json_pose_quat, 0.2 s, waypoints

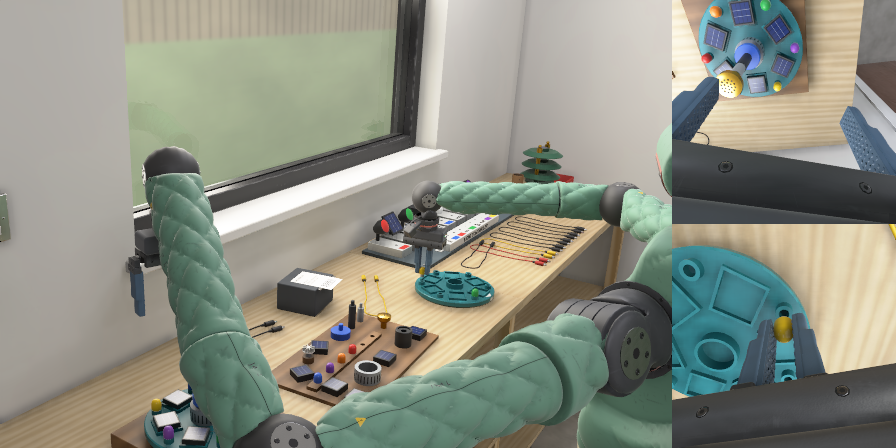R 881 -162 64, 0 0 -100, 87 50 0, 16. L 546 715 310, 0 0 -100, 0 100 0, 110. Base. Camera -465 1154 804, 76 -57 -31, -59 -81 4
{"right": {"position": [0.881, -0.162, 0.064], "rotation": [0.000, -0.501, -0.866, 0.003], "gripper": 0.016}, "left": {"position": [0.546, 0.715, 0.310], "rotation": [0.001, 0.001, -1.000, 0.000], "gripper": 0.110}, "base": [0.000, 0.000, 0.000]}

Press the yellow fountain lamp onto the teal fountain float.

{"right": {"position": [0.880, -0.162, 0.056], "rotation": [-0.003, -0.501, -0.866, -0.001], "gripper": 0.000}, "left": {"position": [0.546, 0.715, 0.309], "rotation": [0.000, 0.001, -1.000, -0.001]}}
